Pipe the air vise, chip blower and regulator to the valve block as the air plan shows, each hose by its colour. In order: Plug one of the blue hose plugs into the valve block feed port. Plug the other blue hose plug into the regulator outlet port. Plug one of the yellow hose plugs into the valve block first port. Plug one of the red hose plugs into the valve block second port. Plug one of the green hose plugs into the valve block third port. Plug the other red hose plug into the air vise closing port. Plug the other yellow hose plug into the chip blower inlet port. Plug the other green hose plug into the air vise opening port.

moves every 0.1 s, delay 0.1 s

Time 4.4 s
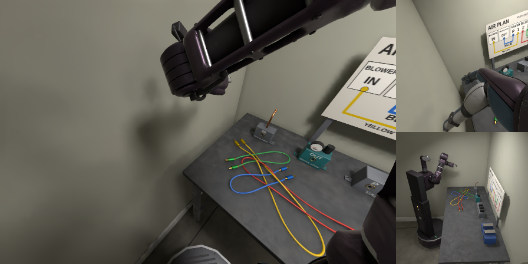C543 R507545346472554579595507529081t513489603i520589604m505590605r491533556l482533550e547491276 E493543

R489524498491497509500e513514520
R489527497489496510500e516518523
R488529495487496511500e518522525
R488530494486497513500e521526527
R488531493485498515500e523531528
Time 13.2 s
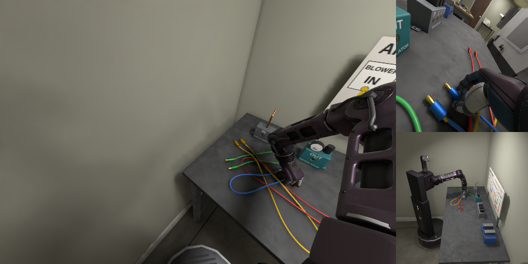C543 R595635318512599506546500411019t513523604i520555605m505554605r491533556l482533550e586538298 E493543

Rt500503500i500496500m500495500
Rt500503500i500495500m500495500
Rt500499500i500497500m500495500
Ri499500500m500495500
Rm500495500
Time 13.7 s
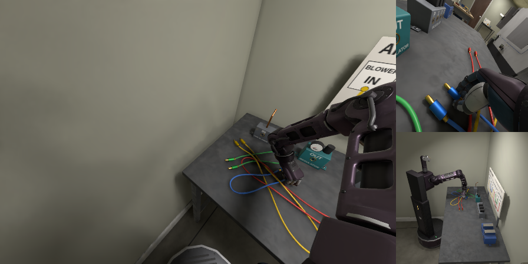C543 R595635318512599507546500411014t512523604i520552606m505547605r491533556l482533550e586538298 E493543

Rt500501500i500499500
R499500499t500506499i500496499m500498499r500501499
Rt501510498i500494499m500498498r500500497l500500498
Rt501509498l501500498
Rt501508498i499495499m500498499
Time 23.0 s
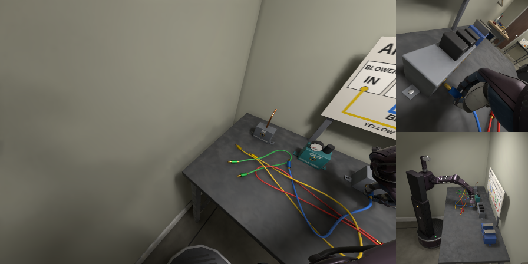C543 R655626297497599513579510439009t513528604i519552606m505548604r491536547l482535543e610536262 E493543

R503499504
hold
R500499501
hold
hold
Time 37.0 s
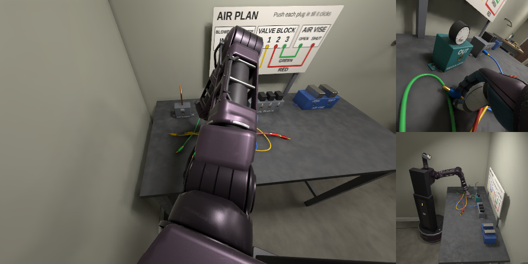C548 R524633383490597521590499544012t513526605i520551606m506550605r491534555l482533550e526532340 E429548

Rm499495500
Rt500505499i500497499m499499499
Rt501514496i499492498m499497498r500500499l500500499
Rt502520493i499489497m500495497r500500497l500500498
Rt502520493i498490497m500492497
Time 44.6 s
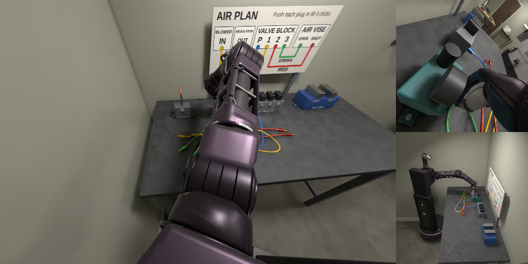C548 R537624396490599499599510495008t509528604i520550606m505549606r492536547l482535543e529540342 E429548

hold
hold
R497499504t507531485i498482492m499484491
R496499506t508533484i497481492m499483491
Rt508533483
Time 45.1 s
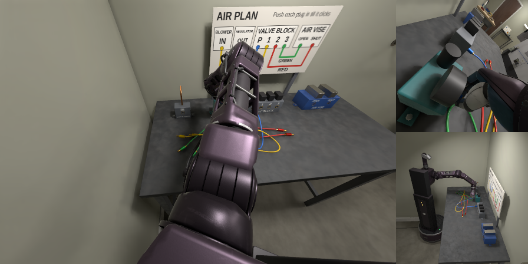C548 R537624396490600499599510495007t509529604i523549606m506549606r492536547l482535543e529541343 E429548

Ri491483493
R495499506
hold
Ri498479491m498481490
hold
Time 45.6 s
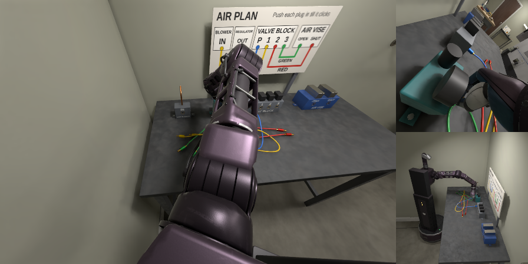C548 R537624397490600499599510495008t508530604i516551607m505550606r492536547l482535543e529541343 E429548

hold
hold
hold
R498499503501500500500t507530485i495482492m497483491
R499499501t505517493i497491496m498492495r500499502l500500502
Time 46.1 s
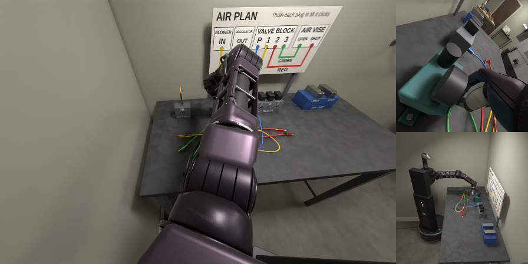C548 R537624396490600499599510494007t509530604i522550607m507550606r492536547l482535543e529541343 E429548

R499499501t503499499i497502498m498503498r500498505l501498506
R498499501t502492500i497508499m498508499r500499505l500498504
R499498500503498500500t503491500i498508499m499508499
R500498497506497500500t502491500i499507499m499507500r500500502l500500501
R501498495508497500500t501496500i499502500m500503500
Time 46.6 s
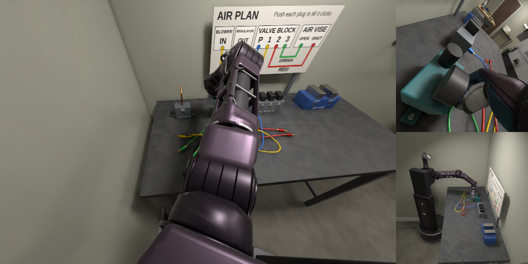C548 R537624396490599501599510496022t512523604i521557605m505557605r492534552l482533547e530537341 E429548

R501498495508497500500t500499501m500500501r500500502l500500501
R501499496508497500500l500500501
R501500497507497500500t500501500r500500502l500500501
R500499498m500499500l500500501
R500499498l501500501
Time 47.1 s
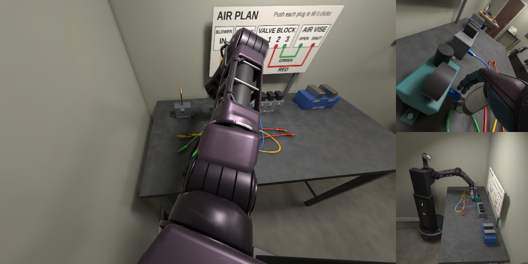C548 R538624395489598514599510502025t513520605i520558605m505558606r492534555l482533549e529532339 E429548

hold
hold
Rt500504500i500496500m500495500
hold
Ri500496500m500495500
Rt500503500i500496500m500494500
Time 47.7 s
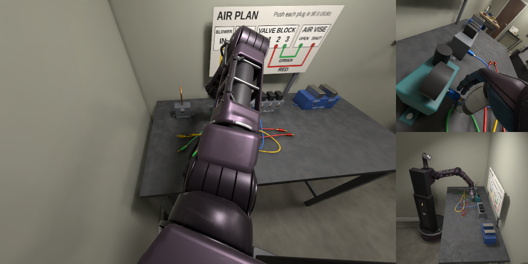C548 R538624394489598514599510503017t513524604i520554605m505553606r492534555l482533550e529531339 E429548

Rt500503500i500496500m500494500
Rt500504500i500496500m500494500
Rt500499500i500495500m500494499
Ri500495500m500499499
Rt500505499i500498499m500496498
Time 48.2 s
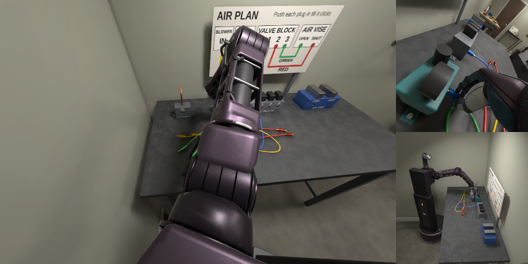C548 R538624394490598514599510503012t513524605i520550606m505547606r492534555l482533550e529531339 E429548

Rt501514497i499496498m499494497r500500498l500500499
Rt501520494i498493497m499491496l500500498
Rt502520493r500500497
Ri499492497m500490495l500500498
Ri499492497r500500498l500500498
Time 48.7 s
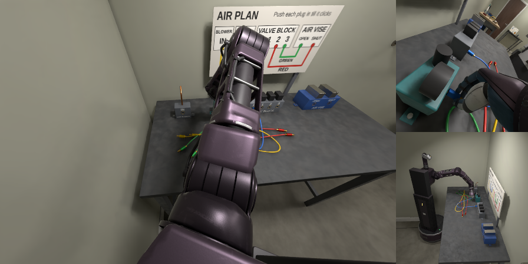C548 R538624394489598514599510503009t513527604i520549605m505547605r492534552l482533547e529531339 E429548

Rr500500498
Rr500500498l501501498
hold
Rt502523491i498490496m498488494r499500498l500501498
R498500501t504534482i497484492m497483490
R497500503t505538478i496481491m497480488r500501498
R497500505l500501499
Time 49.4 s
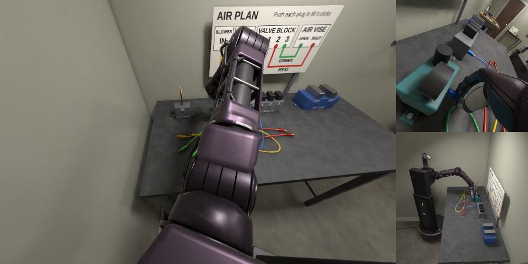C548 R538624395490599514599510502007t512528604i521548605m506546605r492534549l482534544e529532340 E429548

R496500507t506538478r500501499
R495501508m498479488
R494501509t507539477i494481491r499501499
R494501511
R493501512
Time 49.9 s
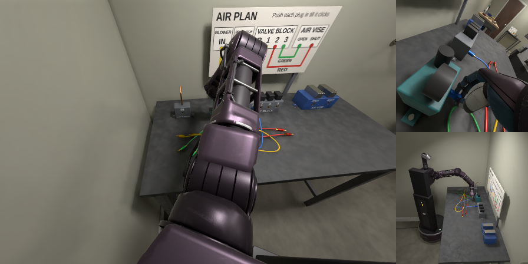C548 R537624397490599513600510502007t509529604i521548605m504547606r491536547l482535543e529535342 E429548

hold
Ri496479490m499477486
hold
hold
hold
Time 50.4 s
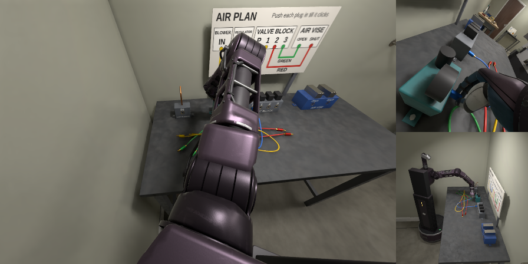C548 R537624398491599513600509501007t508530604i519549605m504548606r491536547l482535543e528535343 E429548

R494500511
R495499512
hold
hold
hold
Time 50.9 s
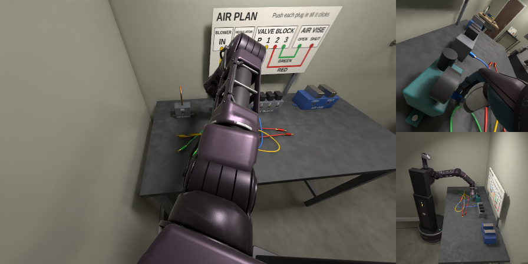C548 R537623398490599513600509502006t509530604i519549605m504548607r491536547l482535543e529535342 E429548

hold
R498500505
R501500502t508534481i497480491m499478487
R502500498t507532484i498482492m499480488
R501500495t507530485i497483493m499481489
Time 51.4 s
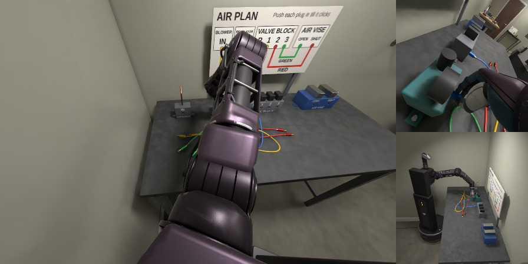C548 R538623397490599514599510502006t510529604i522548605m505547607r491536547l482535543e529533341 E429548

R500500495t506530486i495485494m499481490
R500500495t505529487i496485494m498482490
R500500495t504521491i498491496m499489493r500500501l500499501
R500500495t502504498i500503499m500503497r501497503l501497503
R500500495t501492500i500512500m500513499r500499504l501498506
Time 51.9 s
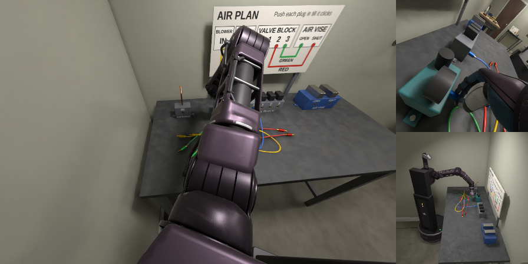C548 R538623395489598514599510503007t512528604i520548605m505547605r491535548l482534544e529531339 E429548

R500499494t500490500i501513500m500515500r500499504
R501491491501500500500t499489500i501511500r500500503
R501483488503500500500t500494500i500504500m500505500
R501480483508498500500t500499500m500501500r500500502l500500501
R501483479513497500500m500499500
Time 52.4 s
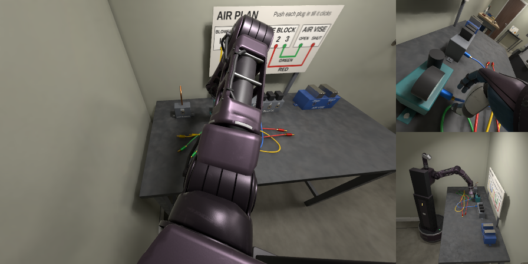C548 R538618391489598519599510504031t512517604i520561605m505561605r492534553l482533549e528523336 E429548

R501487476516496501500i500499500r500500502
R501489476517496501500
R501491477516497502500
R500492479514497503500
R500494484511497502500
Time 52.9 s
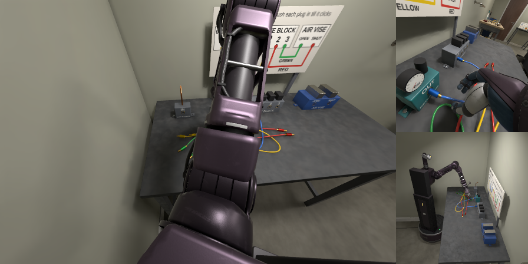C548 R539613381485589544599510513029t513518604i520560605m505560605r492534555l482533550e527512330 E429548

R500495488509498501500
R499497494505499501500
hold
R499499500
hold
hold
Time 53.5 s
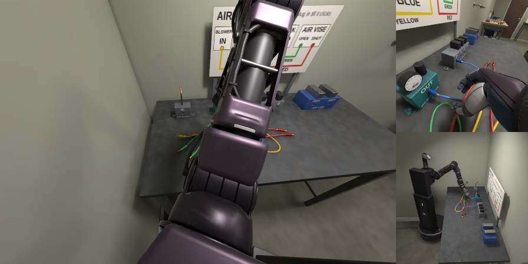C548 R539611378482584551598511516029t513518604i520560605m505560605r492534555l482533550e531511328 E429548

B497500503
B489498511
B478496524
B466493537
B456490548
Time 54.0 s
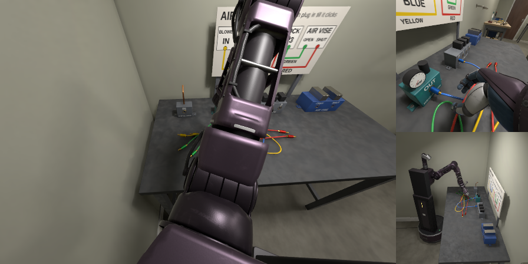C548 R539611378483585551598510516029t513518604i520560605m505560605r492534555l482533550e532511328 E429548

B448488556
B442486563
B438485568
B436485571
B437485569
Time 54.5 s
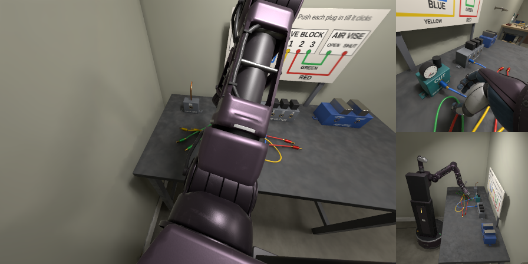C548 R539611378483584551598511516029t513518604i520560605m505560605r492534555l482533550e531511328 E429548

B440486565
B445487560
B453489552
B463492541
B474495528
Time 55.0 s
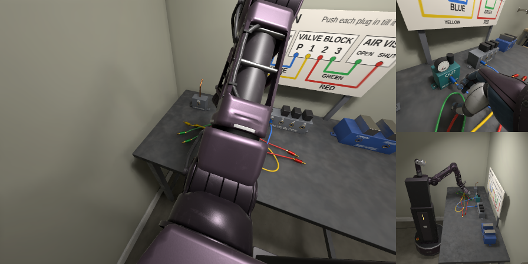C548 R538611378482584551598511516029t513518604i520560605m505560605r492534555l482533550e530511328 E429548

B485497516
hold
hold
hold
hold
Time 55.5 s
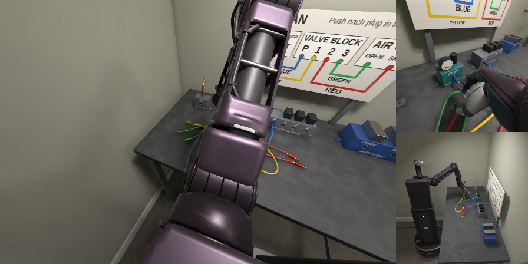C548 R539611378483584551598510516029t513518604i520560605m505560605r492534555l482533550e531511328 E429548

hold
hold
hold
hold
R492501499501496500500
R485502500502492499500
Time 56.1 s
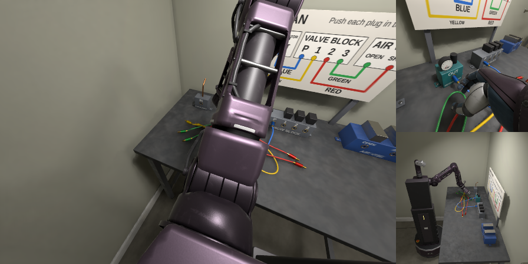C548 R539611378482584551598510517029t513518604i520560605m505560605r492534555l482533550e531511328 E429548

R477503500503488499500
R472504501504486498500
R467505501504483499500
R466506501504482499500
R465506501504482499500
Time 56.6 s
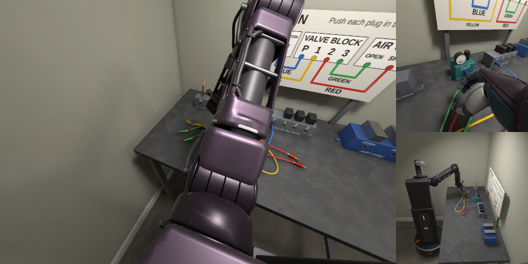C548 R526613379472582550591507540029t513518604i520560605m505560605r492534555l482533550e533516330 E429548

R464506501503482498500
R465507502501481497500
R467508502498482495500e490509509
R469510502495484493500
R471510502493486491500
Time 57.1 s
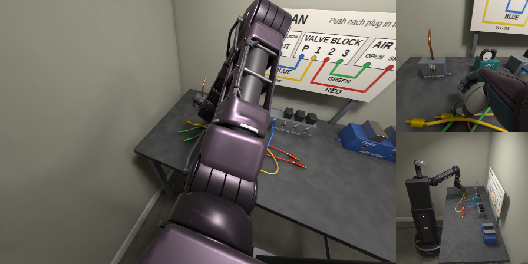C548 R508617380463584540575502567029t513518604i520560605m505560605r492534555l482533550e530521335 E429548

R474509503493487491500
R477508502494489491500
R483507501495492492500
R488505500496494494500
R493502500
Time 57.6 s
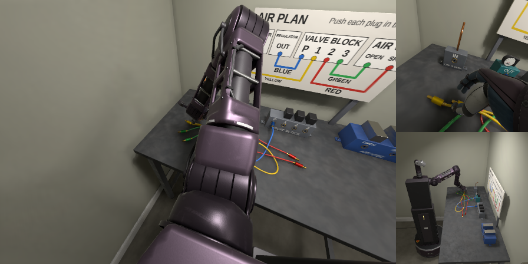C548 R497622381470592524561499579029t513518604i520560605m505560605r492534555l482533550e523524338 E429548

hold
hold
hold
hold
R496503502499500497500
R493506504497500495500e487505504
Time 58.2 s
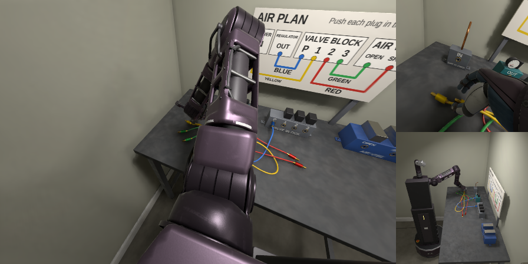C548 R496623381471593522559499581029t513518604i520560605m505560605r492534555l482533550e522524338 E429548

R490510507494500492500
R488511508493500491500
R488511507493500491500
R491510505495501492500
R494510503496501495500
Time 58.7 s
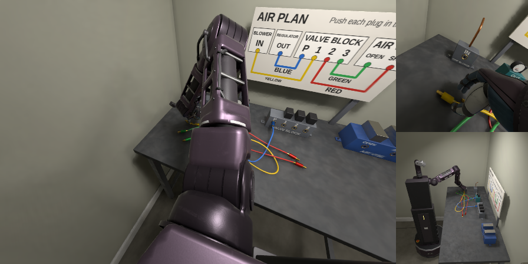C548 R492628384485598512559499580029t513518604i520560605m505560605r492534555l482533550e514529341 E429548

R497510501498500497500
R498509500
R499508499
R500506499
hold
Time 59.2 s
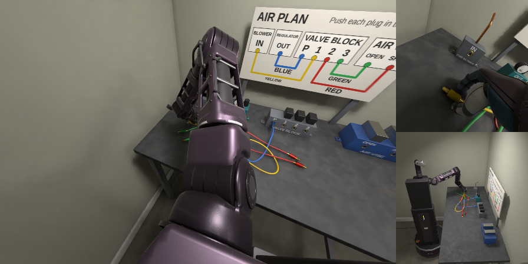C548 R491633385489599510560499580029t513518604i520560605m505560605r492534555l482533550e513534343 E429548

hold
Rt500504500i500496500m500495500
hold
Rt500504500i500496500m500495500
Rt500504500i500496500m500495500
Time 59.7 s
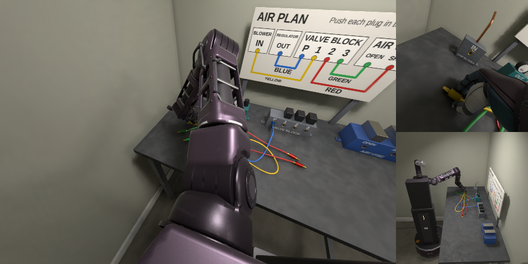C548 R491633385489599510560499580022t513522604i520556605m505555605r492534555l482533550e513534343 E429548

Rt500504500i500496500m500495500
Ri500496500m500495500
Rt500504500i500495500m500495500
Rt500504500i500495500m500495500
Rt500499500i500495500m500501500
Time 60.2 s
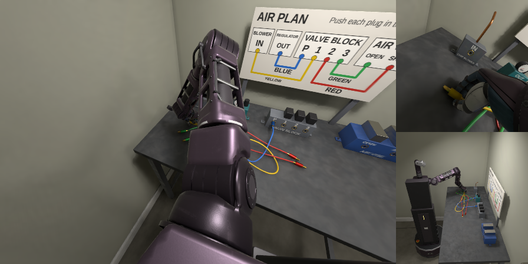C548 R491633385489599510560499580012t513525605i520551606m506549605r492534555l482533550e513534343 E429548

Rt500505498i499498499m500499499
Rt501512496i499496498m499496498r500500498l500500498
Rt502519494i498494497m499492497
Rt502518494i498492497r500500497l501500498
Rt501514496m500494498l501500498
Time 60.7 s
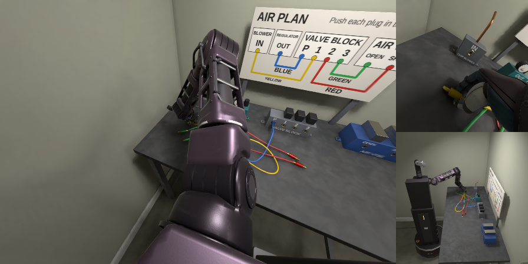C548 R491633385489599510560499580009t513528604i520551605m505548605r492534553l482533548e513534343 E429548

Rt501511497i499494498m500495498r500500498
Rr500500498l500500498
Rr500500498l500500498
Rr500500498
R500494499
R500485499r500501498l500501498
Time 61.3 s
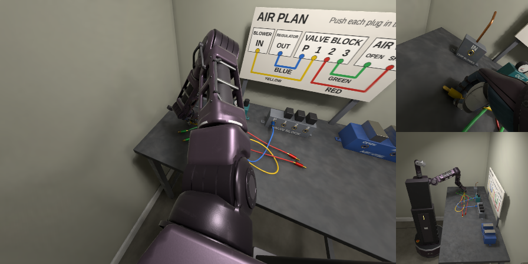C548 R491633385489599510560499580010t513527604i520551605m505548605r492533550l482533545e513533343 E429548

R504474496500502500500
R513467492500504500500
R523466488500508500500t501513496i499493498r500501499l500501499
R530470485499513500500t501514495i499492497m500494497
R532479484499516500500t502516494i499491497m500493496e503475486
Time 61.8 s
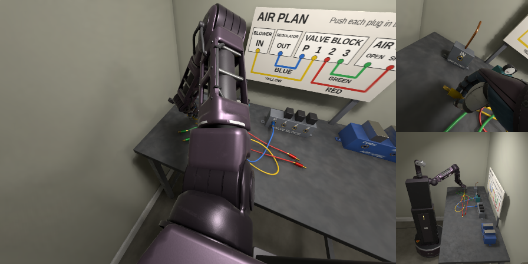C548 R499618381489599511568499574009t513527604i520551605m505548605r492535548l482535543e514518336 E429548

R530488485499518501500t502517494i498490497m500492496r499501499
R527495486498518501500i498491497
R526499487498518501500
R525500487499518501500
R525499487499518501500t501512496i499493498m500494498
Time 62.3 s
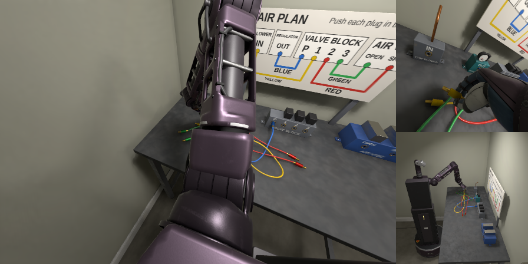C548 R512615375490599512585502552009t513528604i520550605m505548605r491536547l482535543e517513332 E429548

R523499487499517501500r500501500
R522499488499516500500
R518500490499513500500
R514500493500510500500
R508500495500506500500
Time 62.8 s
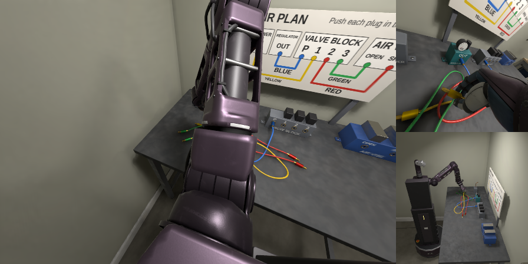C548 R523615370492599513596505527009t512527604i520550606m506549605r491536547l482535543e520512331 E429548

R503499497500503500500
hold
hold
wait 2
B500500498
B500500489
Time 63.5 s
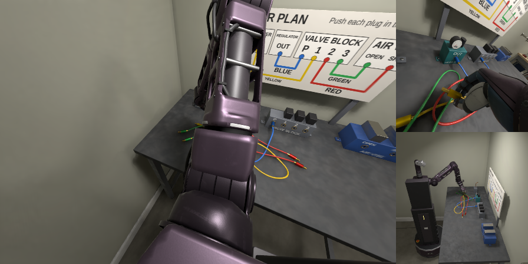C548 R524615369492599513597505523009t512527604i520550606m506549605r491536547l482535543e520511331 E429548

B500500475
B499500459
B499500446
B499500436
B499500429
